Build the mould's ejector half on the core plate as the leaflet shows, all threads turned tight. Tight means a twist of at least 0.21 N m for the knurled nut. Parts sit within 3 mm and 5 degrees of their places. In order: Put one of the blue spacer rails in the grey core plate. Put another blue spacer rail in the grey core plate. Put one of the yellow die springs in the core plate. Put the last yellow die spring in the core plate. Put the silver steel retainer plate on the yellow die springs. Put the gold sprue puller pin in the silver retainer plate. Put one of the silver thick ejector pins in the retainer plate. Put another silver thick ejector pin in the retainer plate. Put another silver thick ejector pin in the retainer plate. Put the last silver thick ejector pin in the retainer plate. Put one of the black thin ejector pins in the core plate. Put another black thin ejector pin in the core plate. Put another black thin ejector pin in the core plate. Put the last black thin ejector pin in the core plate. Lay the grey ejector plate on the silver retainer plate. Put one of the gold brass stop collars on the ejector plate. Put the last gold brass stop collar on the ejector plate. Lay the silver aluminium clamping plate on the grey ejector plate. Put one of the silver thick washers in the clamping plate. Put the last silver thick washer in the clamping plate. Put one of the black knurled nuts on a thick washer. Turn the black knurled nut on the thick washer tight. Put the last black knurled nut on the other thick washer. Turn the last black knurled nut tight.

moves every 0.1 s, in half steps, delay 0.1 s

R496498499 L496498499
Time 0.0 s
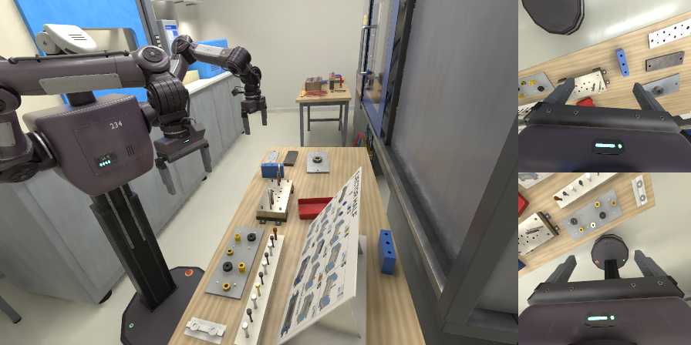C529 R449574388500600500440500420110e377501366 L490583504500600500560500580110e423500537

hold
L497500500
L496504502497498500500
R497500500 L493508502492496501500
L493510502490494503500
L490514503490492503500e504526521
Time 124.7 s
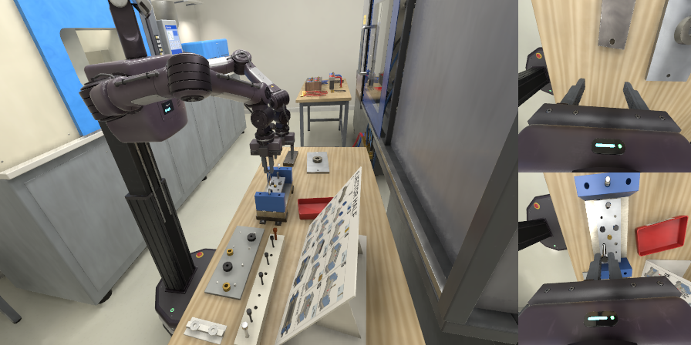C529 R499611458502600501597499475012e458512402 L519632527500600500597500475072e476520572

hold
R497498495
R496498492
hold
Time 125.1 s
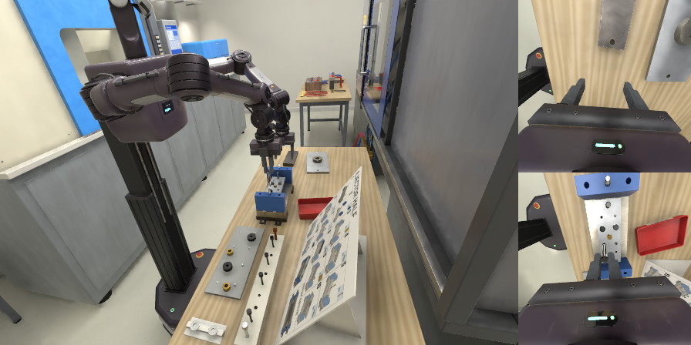C529 R499611458502600501597499475012e458512402 L519632527500600500597500476072e476520572

hold
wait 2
R497500498
hold
hold
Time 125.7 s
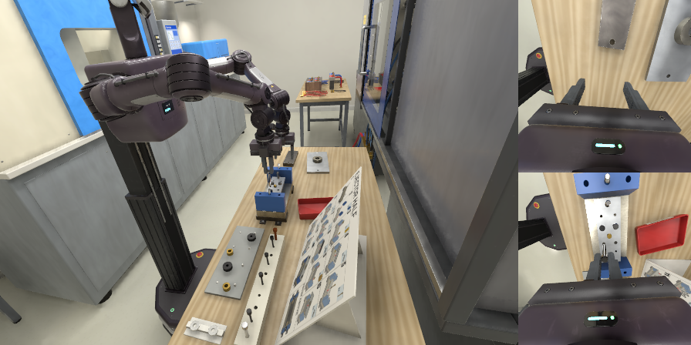C529 R499611457502600501597499475012e458512401 L519632527500600500597500475072e476520572

hold
R496506499
R496512499502500501500
R497512500
R498510499
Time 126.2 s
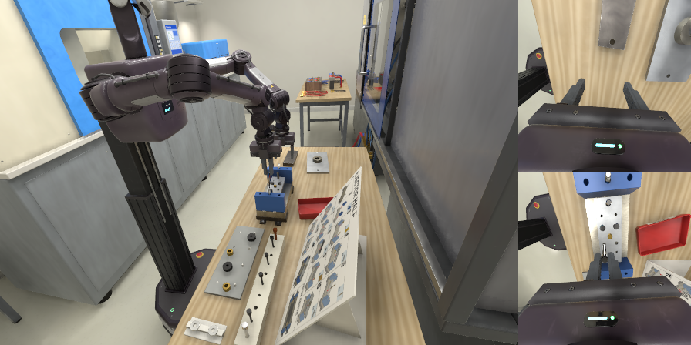C529 R499613457501600501597499475012e458513401 L519632527500600500597500475072e476520572

R497508498
R496506499
R496504499
R497504498
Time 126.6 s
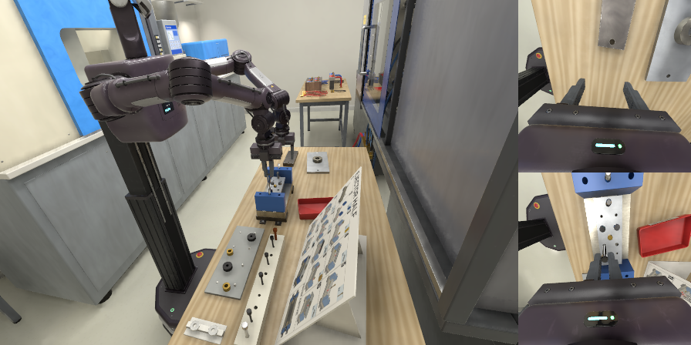C529 R499615457501600501597499475012e458515402 L519632527500600500597500475072e476520572

hold
R498500499
hold
hold
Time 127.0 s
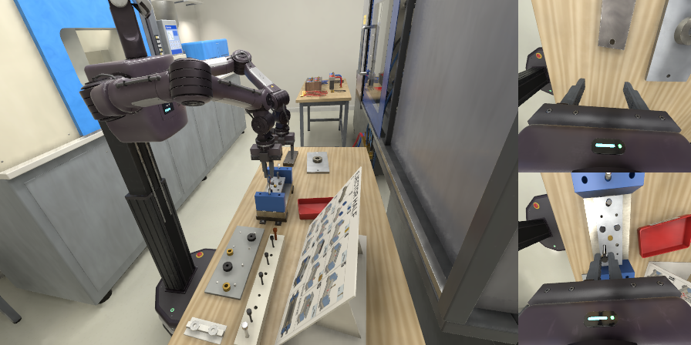C529 R499616457501600501597499475012e458515402 L519632527500600500597500475072e476520572

hold
hold
R496498499
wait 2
R497510500
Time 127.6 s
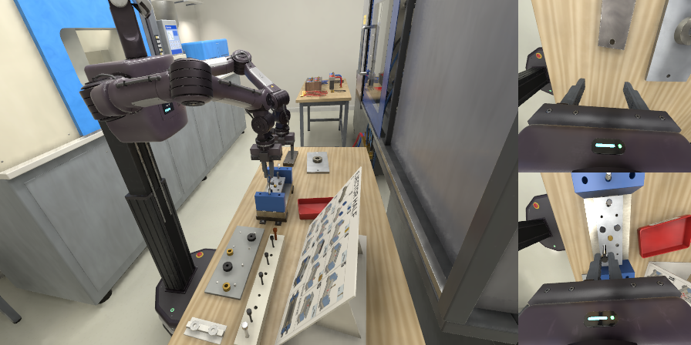C529 R499616457501600501597499475012e458515402 L519632527500600500597500475072e476520572

R497522500
R497538498
R497548498
R497548500
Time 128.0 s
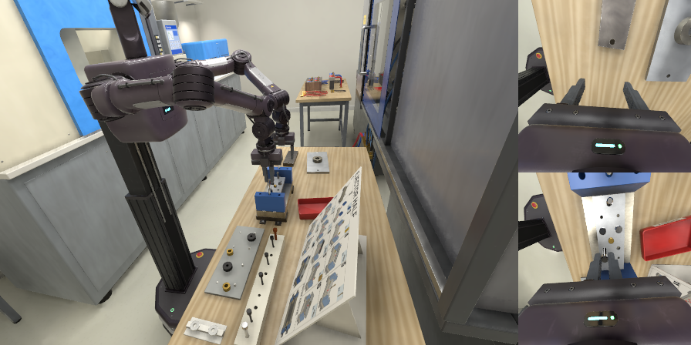C529 R499623457501600501597499475012e459518403 L519632527500600500597500475072e476520572

R497540498
R497528498
R497514498
hold
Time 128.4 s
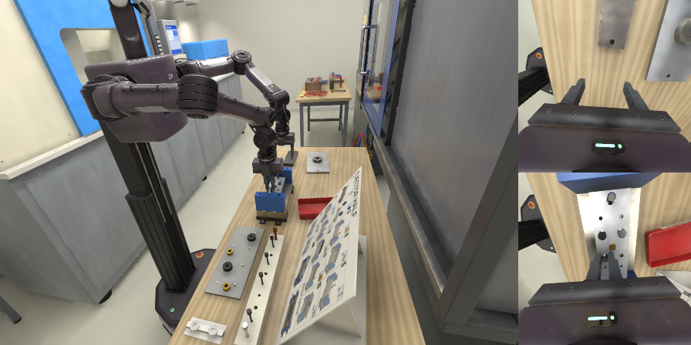C529 R499631457501600501597500475012e460524404 L519632527500600500597500475072e476520572

hold
hold
R496502499500500500514
hold
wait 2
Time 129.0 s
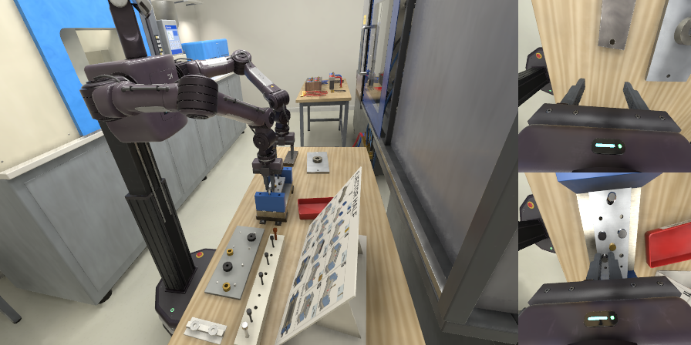C529 R499631457501600501597499475013e460524404 L519632527500600500597500475072e476520572

hold
hold
R498490499e503490505
R497476498
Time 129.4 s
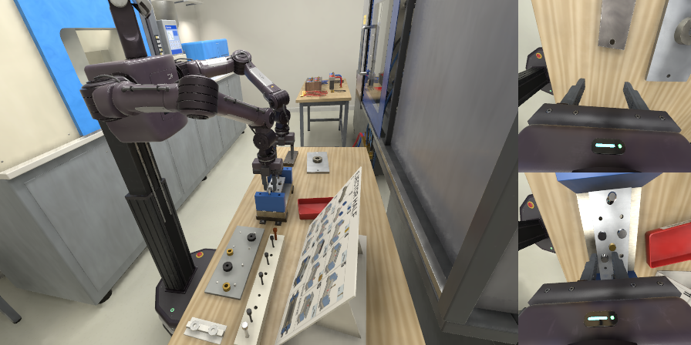C529 R499631457501600501597499475026e460524404 L519632527500600500597500475072e476520572

R496456489
R493436474
R490432451
R487446426
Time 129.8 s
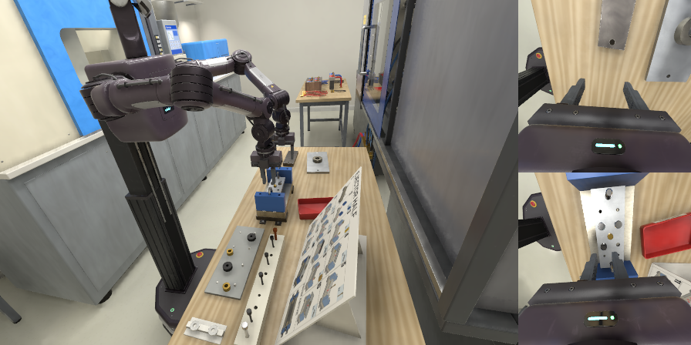C529 R498620454501600501597499475026e458518401 L519633527500600500597500475072e476520572

R484464408e461472433
R481482398e457478435
R482496394499502502500
R482504394
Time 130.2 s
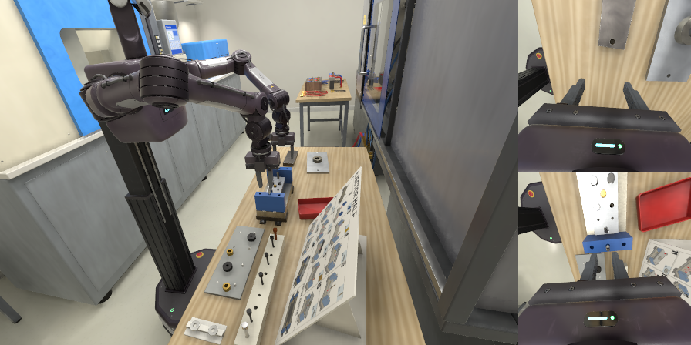C529 R495613433501600501597499475026e449511386 L519632527500600500597500475072e476520572

R479510394
R482510394
R482510394e456500460
R481512393e454508461
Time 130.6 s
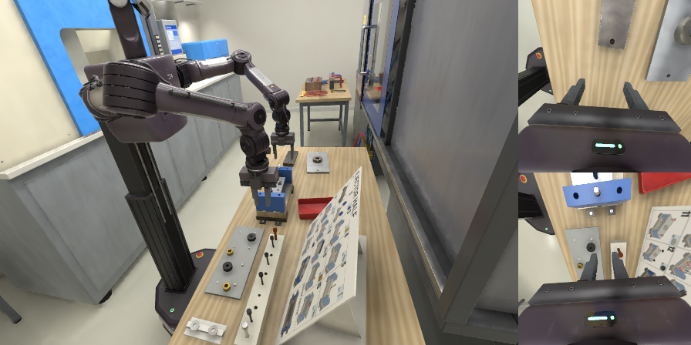C529 R492616409501600501597500474026e438512372 L519632527500600500597500475072e476520572

R481512395e455520464
R481512395499502502500
R482510394e458518472
R481510395e465526477
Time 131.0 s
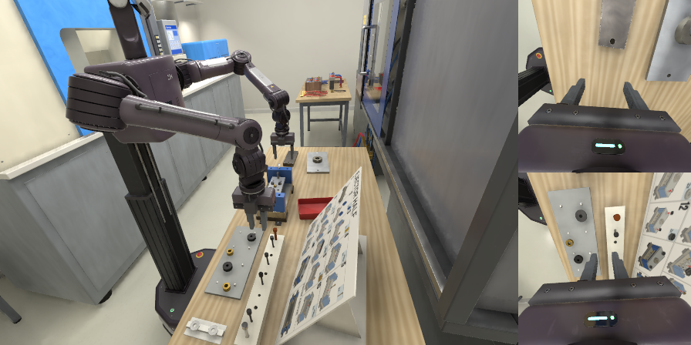C529 R488618385500600501597500474026e426514364 L519632527500600500597500475072e476521572

R481512395e468516482
R481512395
R482510397498502499500e480518489
R482510397e488522493
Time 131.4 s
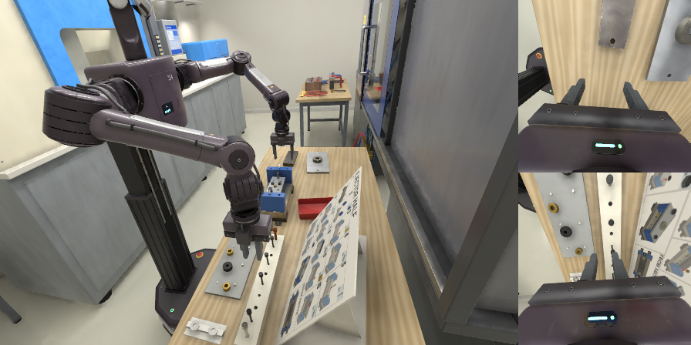C529 R484621362500600501596500474026e418518359 L519632527500600500597500475072e476521572

R481512395e502518501
R482510397e509516505
R485514406e518518506
R487522423e525526510
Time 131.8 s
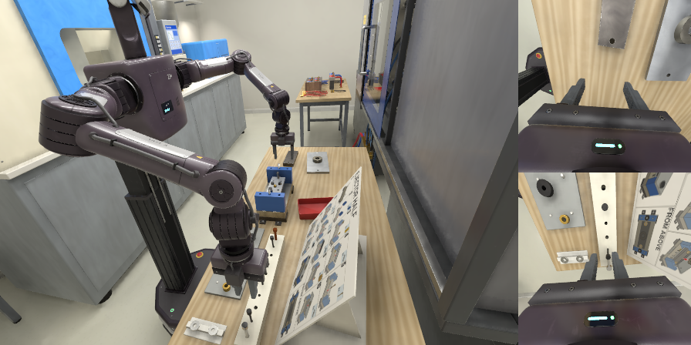C529 R480625338500600501596500473026e415522358 L519632527500600500597500475072e476520572

R491528447e530522514
R493534474e530524511
R496530492
R497522500497502500500
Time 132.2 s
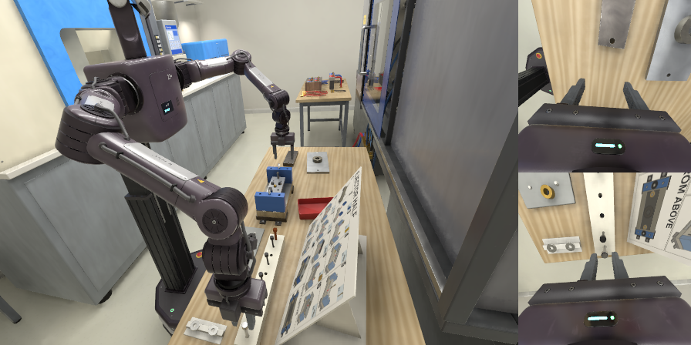C529 R479632327500600501596500473026e419527359 L519632527500600500597500475072e476520572

R498510503
R498502503500500500500
R498498503
hold
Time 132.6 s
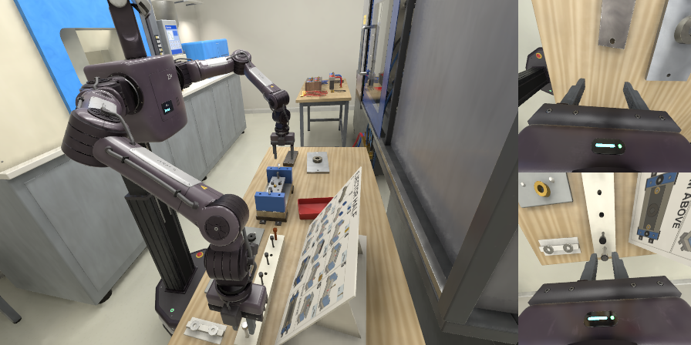C529 R479634327500600500596500473026e421529360 L519632527500600500597500475072e476520572

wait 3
R498496506
R499496507
R498496506
hold
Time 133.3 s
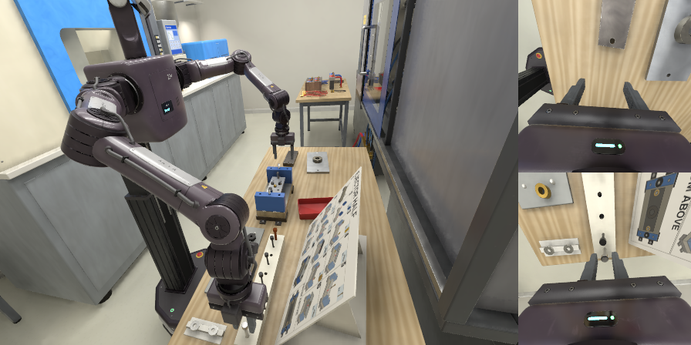C529 R479634328500600500596500473026e421528360 L519632527500600500597500475072e476520572

hold
R499496502500500500474
hold
R498498503
hold
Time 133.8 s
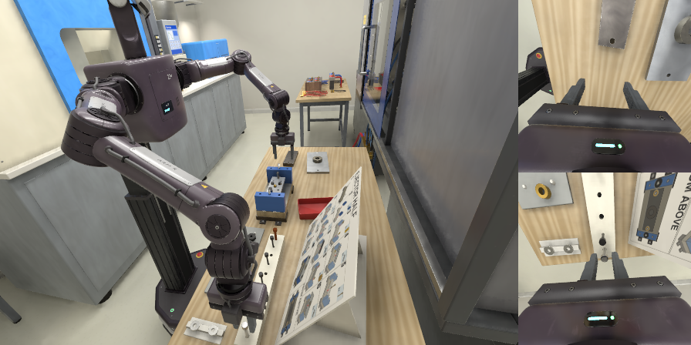C529 R479634328500600500596500473026e421528360 L519632527500600500597500475072e476520572

hold
hold
hold
hold
R498482503
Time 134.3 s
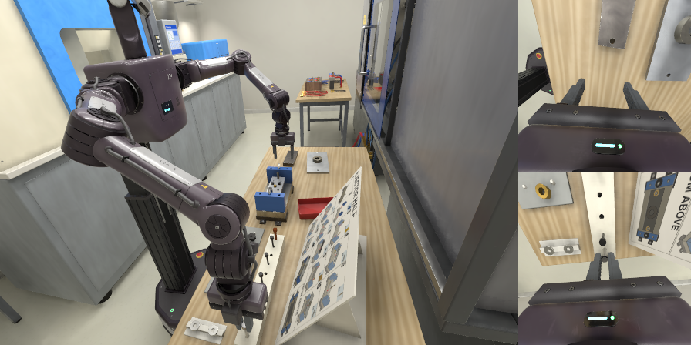C529 R479634328500600500596500473012e421528360 L519632527500600500597500475072e476520572

R498462503
R496436505
R498418509
R502416527
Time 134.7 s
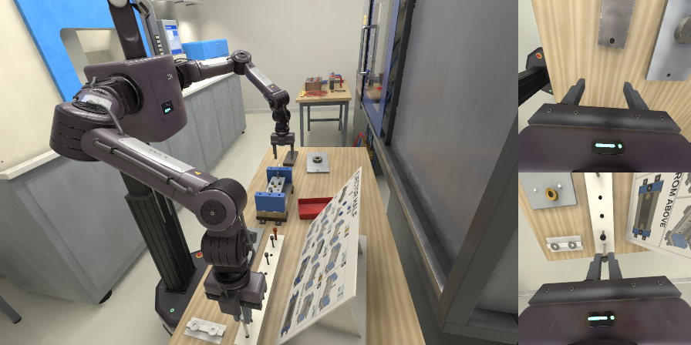C529 R479624328500600500596500472012e418525359 L519632527500600500597500475072e476520572

R505428548
R512450571
R517470591e503484502
R520480600e515484507
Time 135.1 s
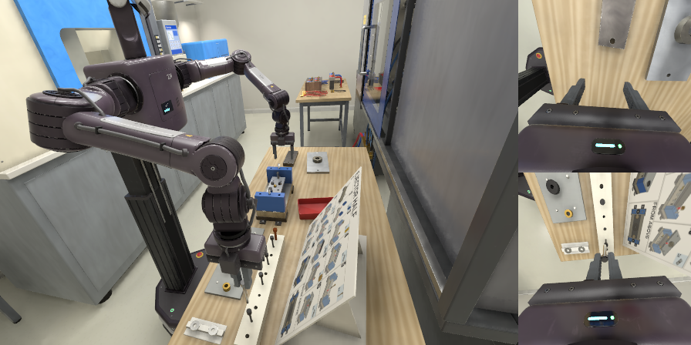C529 R482611340500600500596500472012e413519357 L519632527500600500597500475072e476520572

R520482603
R521484606
R518484603500498500500
R520482603
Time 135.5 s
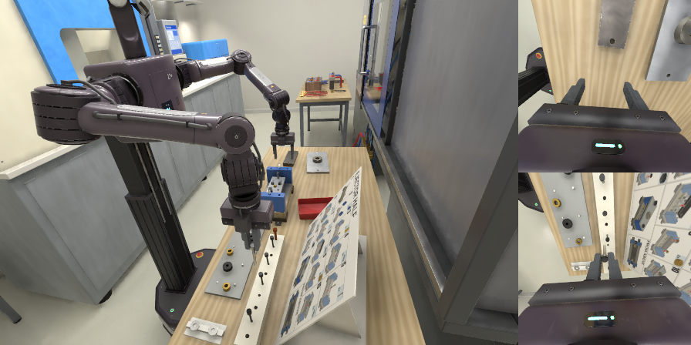C529 R487607363500600500596500473012e415516358 L519632527500600500597500475072e476520572

R520484603e545480523
R519484602e547472527
R519482602e554482532
R519484602502498501500e554476538
